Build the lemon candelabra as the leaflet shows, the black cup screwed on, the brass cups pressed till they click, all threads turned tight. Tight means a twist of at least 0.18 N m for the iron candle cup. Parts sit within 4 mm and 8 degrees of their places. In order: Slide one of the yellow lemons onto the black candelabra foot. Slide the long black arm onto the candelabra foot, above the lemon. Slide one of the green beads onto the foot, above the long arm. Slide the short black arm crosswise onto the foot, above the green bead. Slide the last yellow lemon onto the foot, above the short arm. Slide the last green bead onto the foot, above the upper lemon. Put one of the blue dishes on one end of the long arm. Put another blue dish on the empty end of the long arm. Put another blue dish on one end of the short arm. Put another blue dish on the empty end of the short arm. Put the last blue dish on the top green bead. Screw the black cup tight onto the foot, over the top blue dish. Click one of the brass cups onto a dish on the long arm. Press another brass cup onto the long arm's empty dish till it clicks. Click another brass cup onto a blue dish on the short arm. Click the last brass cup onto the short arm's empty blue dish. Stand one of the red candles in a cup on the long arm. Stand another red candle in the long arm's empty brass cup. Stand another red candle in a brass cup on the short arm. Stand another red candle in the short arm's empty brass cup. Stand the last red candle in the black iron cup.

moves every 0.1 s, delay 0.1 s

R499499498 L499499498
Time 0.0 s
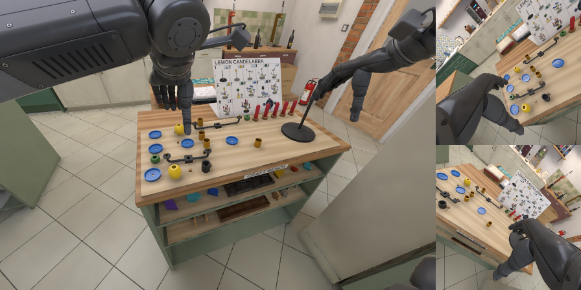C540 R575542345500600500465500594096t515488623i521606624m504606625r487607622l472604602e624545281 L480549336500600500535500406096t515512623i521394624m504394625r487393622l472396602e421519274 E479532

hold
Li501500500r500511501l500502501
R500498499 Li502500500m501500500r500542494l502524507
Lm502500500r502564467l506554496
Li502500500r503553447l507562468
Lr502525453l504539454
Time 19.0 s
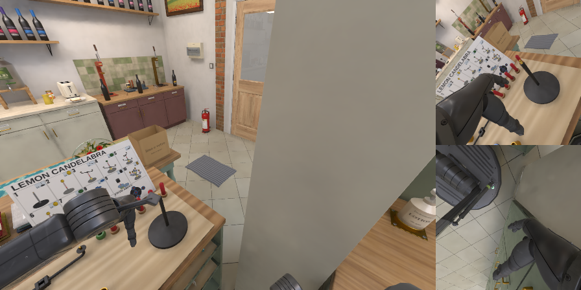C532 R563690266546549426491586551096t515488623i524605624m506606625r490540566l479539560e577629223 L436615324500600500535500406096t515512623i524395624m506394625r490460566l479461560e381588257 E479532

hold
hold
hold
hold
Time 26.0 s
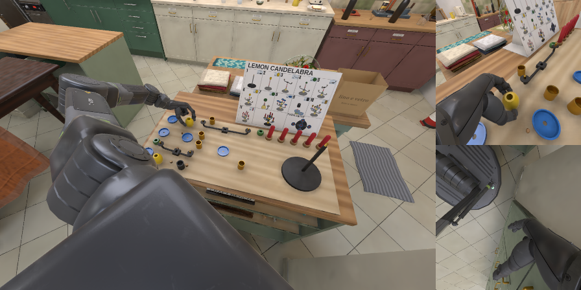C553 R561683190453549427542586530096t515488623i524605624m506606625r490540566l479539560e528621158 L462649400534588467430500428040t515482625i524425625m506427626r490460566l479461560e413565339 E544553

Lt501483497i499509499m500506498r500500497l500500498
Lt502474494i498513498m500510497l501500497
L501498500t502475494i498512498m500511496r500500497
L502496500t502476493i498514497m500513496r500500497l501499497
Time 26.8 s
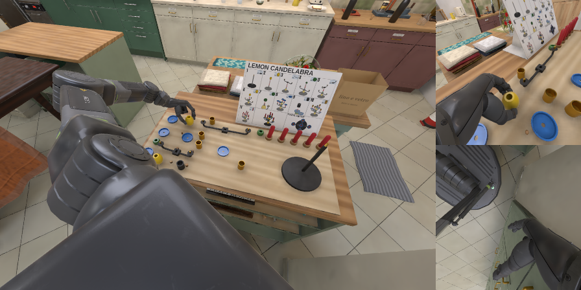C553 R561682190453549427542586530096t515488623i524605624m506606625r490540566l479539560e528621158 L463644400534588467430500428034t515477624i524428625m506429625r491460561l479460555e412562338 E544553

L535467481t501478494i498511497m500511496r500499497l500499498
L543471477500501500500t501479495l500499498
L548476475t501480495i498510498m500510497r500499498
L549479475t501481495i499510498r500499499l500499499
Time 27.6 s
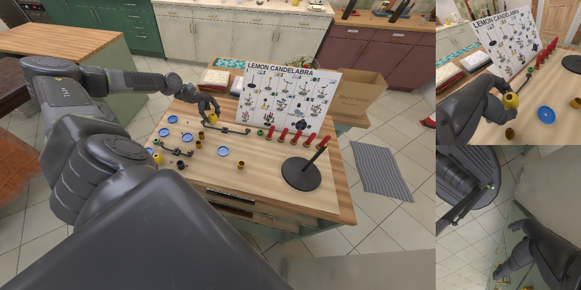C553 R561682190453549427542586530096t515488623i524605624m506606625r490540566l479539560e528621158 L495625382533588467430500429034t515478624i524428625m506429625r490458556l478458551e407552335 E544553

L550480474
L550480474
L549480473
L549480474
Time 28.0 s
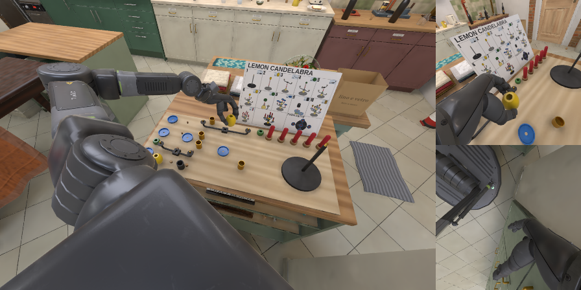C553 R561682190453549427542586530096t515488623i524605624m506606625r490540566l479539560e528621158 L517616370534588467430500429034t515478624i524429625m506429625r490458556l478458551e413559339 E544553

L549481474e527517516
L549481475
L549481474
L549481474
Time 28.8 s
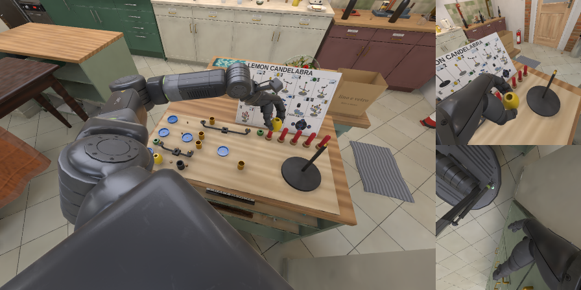C553 R561683190453549427542586530096t515488623i524605624m506606625r490540566l479539560e528621158 L555601349534588467430500429034t515478624i524429625m506429625r490458556l478458551e443573351 E544553

L549481473e556504508
L548482474t502481496r500499499e556500505
L544482476
L538485480
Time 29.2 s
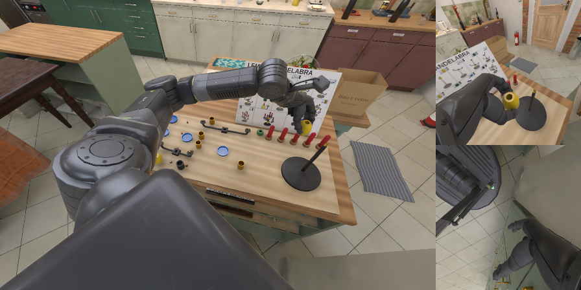C553 R560683190453549427542586530096t515488623i524605624m506606625r490540566l479539560e528621158 L571595340533588467430500429034t515478624i524429625m506429625r490458556l478458551e460574354 E544553

L528488485
L518493490
L509497496
L503501499
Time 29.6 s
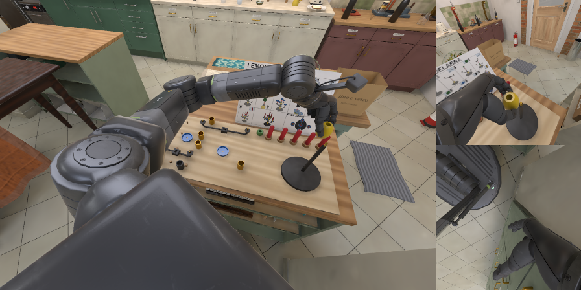C553 R560683190453549427542586530096t515488623i524605624m506606625r490540566l479539560e527621158 L581591334533588467430500429034t515478624i524429625m506429625r490457556l478458551e475573353 E544553

Lt502482495i499509498m499509497
hold
hold
L501499500t502481495
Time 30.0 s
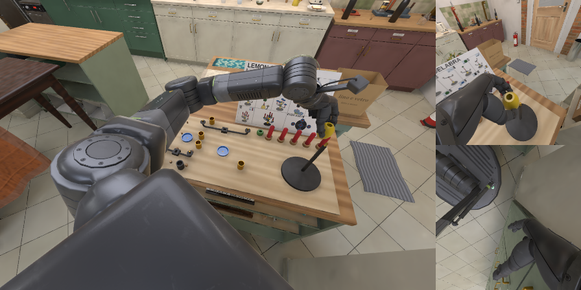C553 R560683190453549427542586530096t515488623i524605624m506606625r490540566l479539560e527621158 L581591334534588467430500429034t516478624i524429625m505429625r490457556l478458551e475574353 E544553

Lt502479495i498511498m500510497
L504500497501500501500t502478494m500511496
L509501492502500501500
L513502489502500501500i499511497
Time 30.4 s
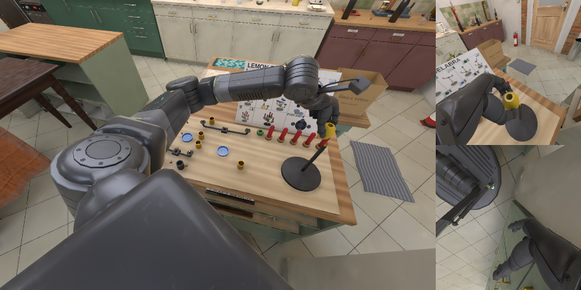C553 R560683190453549427542586530096t515488623i524605624m506606625r490540566l479539560e528621158 L582592333533589468430500429034t516478624i524429625m505429625r490457556l478458551e476574353 E544553

L513503489502500501500m500510497
L510504493502500501500t502479495
L505506496
L501509500
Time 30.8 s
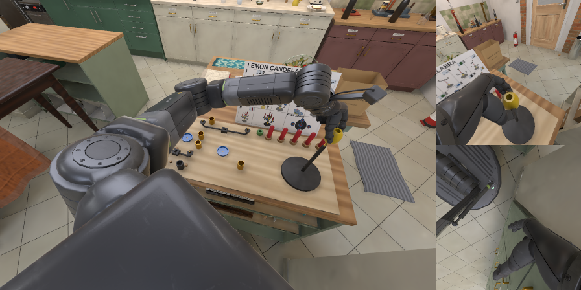C553 R560683190453549427542586530096t515488623i524605624m506606625r490540566l479539560e527621159 L587594330532590470430501429034t516478624i524429625m505429625r490457556l478458551e482574351 E544553

L499511501
L499512501
L500512501
L500510500
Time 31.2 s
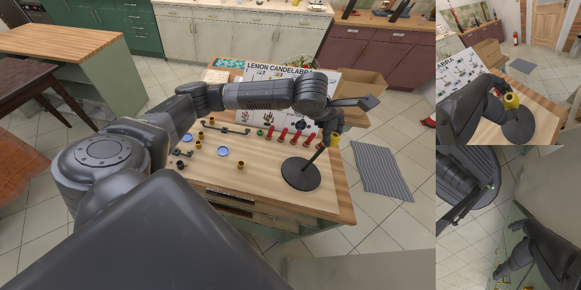C553 R560683190453549427542586530096t515488623i524605624m506606625r490540566l479539560e527621158 L587598330532590470430501429034t516478624i524429625m505429625r490457556l478458551e481576351 E544553

hold
hold
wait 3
L499499501
hold
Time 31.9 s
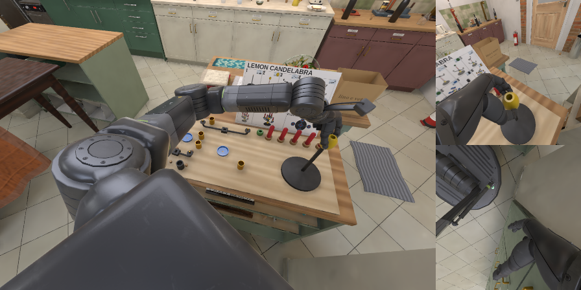C553 R560683190453549427542586530096t515488623i524605624m506606625r490540566l479539560e527621158 L587600330532590470430501429034t516478624i524429625m505429625r490457556l478458551e481578350 E544553

hold
hold
L500508500e498500500
L500517500
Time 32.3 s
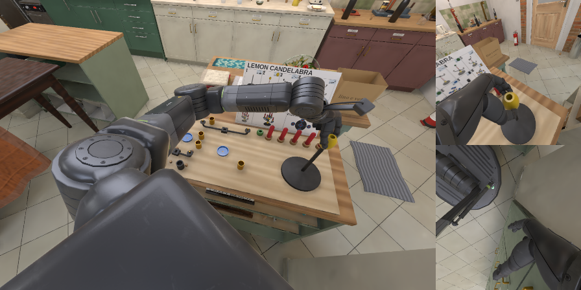C553 R560683190453549427542586530096t515488623i524605624m506606625r490540566l479539560e527621158 L586600330532590470430501429034t516478624i524429625m505429625r490457556l478458551e480578350 E544553

L500529501
L500538501
L500547500
L500550500
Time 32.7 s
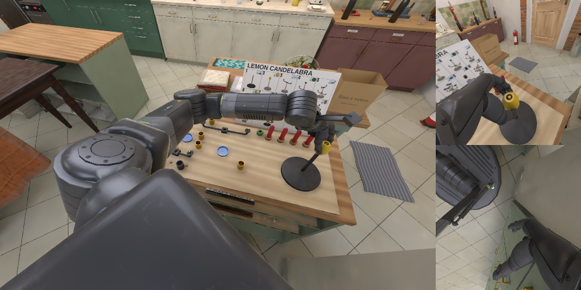C553 R560683190453549427542586530096t515488623i524605624m506606625r490540566l479539560e527621159 L586611330532590470430501429034t516478624i524429625m505429625r490457556l478458551e478582349 E544553

L500553500e495522490
L500551500e497520490
L500543500e497517491
L500535500
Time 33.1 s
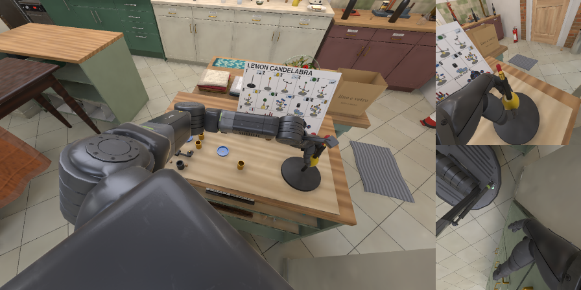C553 R560683190453549427542586530096t515488623i524605624m506606625r490540566l479539560e527621158 L586633330532590470430501429034t516478624i524429625m505429625r490457556l478458551e476593344 E544553

L500523501
L500514500t501484497i499507499m500507498
L500505501t500495499i500503499m500502499
Lt500501500i500499500m500499500
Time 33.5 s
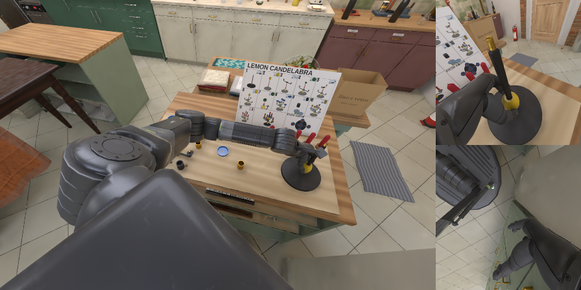C553 R560683190453549427542586530096t515488623i524605624m506606625r490540566l479539560e527621158 L587642330532590470430501429034t516478624i524429625m505429625r490457556l478458551e476596342 E544553

L499499501t500501500i500499500m500499500
L499496501t500501500i500498500m500498500
L496489504t500502500i500498500m500498500
L493482507t500505500i500494500m500494500r500501501l500501501
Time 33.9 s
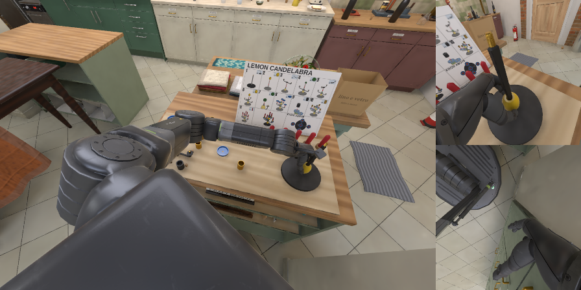C553 R560683190453549427542586530096t515488623i524605624m506606625r490540566l479539560e527621158 L586641330532590470430501429039t515481624i525427625m506427625r490457556l478458551e475595343 E544553

L485475514501499501500t500510500i499490500m500492500r500501502l500500503
L477471520502498502500t500502500i499498500m501499500r500502506l501502505
L466475527503495504500t500498500i499502500r500501504l500501503e472479514
L459484531504492506500i500505500r500501507l501502505e468481512
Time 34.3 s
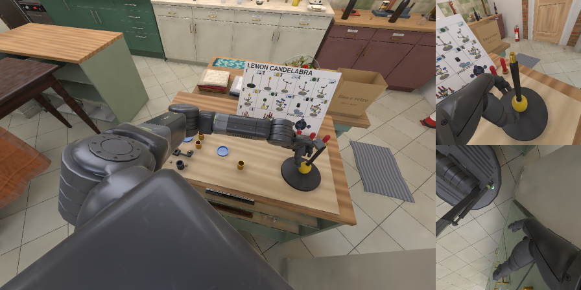C553 R560683190453549427542586530096t515488623i524605624m506606625r490540566l479539560e527621159 L579632336531591473431502427051t515487625i524420625m506422625r490459560l478460555e467589347 E544553

L455492534505491507500m500501500e465483509
L455498533504491507500r500500504l501501503e465486505
L454501534504490507500r500500502l500500502e466486503
L455503534504490507500
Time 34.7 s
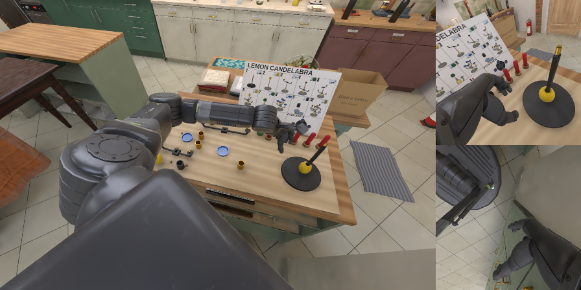C553 R560683190453549427542586530096t515488623i524605624m506606625r490540566l479539560e528621158 L564629348527594481439501420044t515483625i524424625m506424625r490460565l479461558e457584350 E544553

L455504534505490508500
L456503534504491508500
L455503534504491508500l501500500
L456503534504490508500
